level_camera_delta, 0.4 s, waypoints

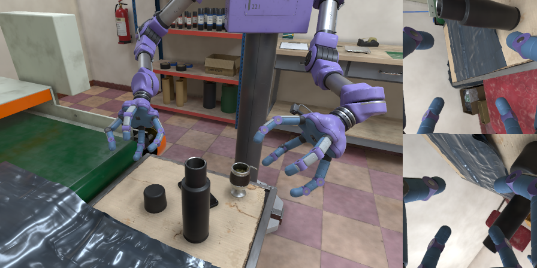R -213 421 675, -2 45 -89, 100 -2 -4, 100, tips 0 -60 178, 59 0 178, 0 59 178, -59 0 178. L 192 366 508, -82 48 -33, -6 49 87, 140, tips 0 80 179, 79 0 179, 0 -79 179, -79 0 179. Camera 619, 0 49 87, 100 -1 0

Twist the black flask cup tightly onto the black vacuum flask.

R530537486546492516501t500500500i500500500m500500500r500500500 L475532518475513508501t500500500i500500500m500500500r500500500
